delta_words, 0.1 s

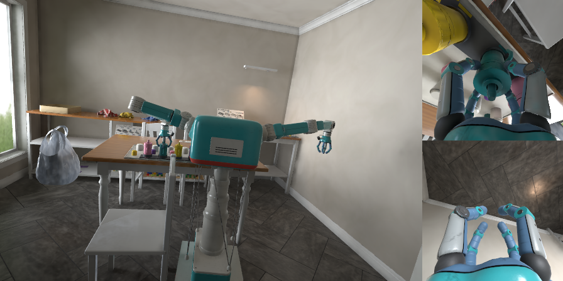R 921 316 1715, -1 100 -1, 31 1 95, 31, tips 0 -22 123, 22 0 123, 0 22 123, -22 0 123. L -318 403 1677, 0 100 1, 12 1 -99, 57, tips 0 34 122, 35 0 123, 0 -36 122, -35 0 123. Base. Camera 509, 2 19 98, 99 -12 0

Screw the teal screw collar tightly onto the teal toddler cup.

R right 0m500499500r501500500 L down 3 near 1 cw 1 open 8t500506500i506500500m500494501r494500500 B500500500
